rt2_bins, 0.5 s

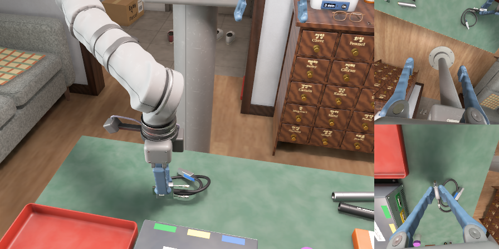R 625 8 66, -6 -1 -100, -99 -11 6, 10. L 361 206 350, 0 0 -100, 10 -100 0, 124. Camera 1109 127 621, -78 -11 -62, -14 99 0

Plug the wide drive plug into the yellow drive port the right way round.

0 124 128 128 128 127 196 254 128 128 128 128 128 128 0
